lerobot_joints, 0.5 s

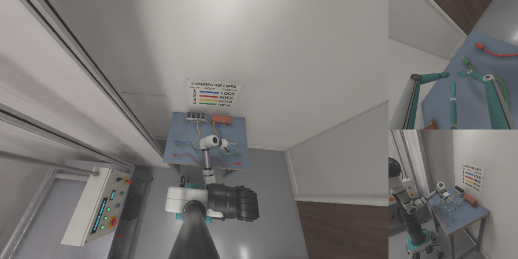R joints 0 -11 -14 103 -64 -102 -100, 422 -309 93, 11 -76 -64, -8 63 -77, 23, tips 0 -18 200, 16 9 199, -15 9 199. Torso joints 506. Base. Camera 36 2 1150, 45 4 -89, 9 -100 0
{"j1.pos": 0.4, "j2.pos": -11.4, "j3.pos": -14.1, "j4.pos": 103.3, "j5.pos": -63.7, "j6.pos": -102.5, "j7.pos": -100.1, "grip.pos": 13, "thumb_x.pos": 0.0, "thumb_y.pos": -17.8, "thumb_z.pos": 199.5, "index_x.pos": 15.6, "index_y.pos": 8.8, "index_z.pos": 199.3, "middle_x.pos": -15.4, "middle_y.pos": 8.6, "middle_z.pos": 199.5, "t1.pos": 505.7, "forward.pos": 0.0, "left.pos": 0.0, "turn_left.pos": 0.0}

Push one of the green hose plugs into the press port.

{"j1.pos": 0.2, "j2.pos": -12.3, "j3.pos": -7.1, "j4.pos": 97.6, "j5.pos": -61.3, "j6.pos": -103.2, "j7.pos": -90.0, "grip.pos": 13, "thumb_x.pos": 0.0, "thumb_y.pos": -17.9, "thumb_z.pos": 199.5, "index_x.pos": 15.4, "index_y.pos": 9.4, "index_z.pos": 199.1, "middle_x.pos": -15.7, "middle_y.pos": 9.1, "middle_z.pos": 199.2, "t1.pos": 505.9, "forward.pos": 0.1, "left.pos": 0.0, "turn_left.pos": 0.0}
